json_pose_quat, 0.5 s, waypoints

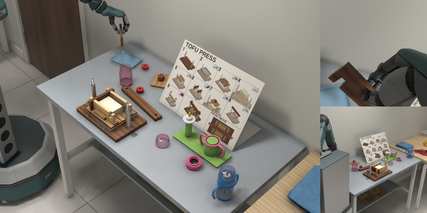R 349 -588 969, -2 -22 -97, 56 -81 17, 7, tips 15 36 124, 21 58 125, 4 59 124. Base. Camera -1252 -1687 2137, 67 37 -65, 49 -87 1
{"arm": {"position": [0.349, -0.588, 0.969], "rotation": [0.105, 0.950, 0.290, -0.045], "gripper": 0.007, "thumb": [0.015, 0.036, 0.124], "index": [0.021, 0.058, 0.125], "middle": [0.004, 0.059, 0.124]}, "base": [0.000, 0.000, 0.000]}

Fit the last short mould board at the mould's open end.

{"arm": {"rotation": [0.108, 0.950, 0.290, -0.042], "gripper": 0.000, "thumb": [0.016, 0.051, 0.119], "index": [0.021, 0.050, 0.122], "middle": [0.005, 0.054, 0.123]}, "base": [0.117, -0.015, -0.270]}
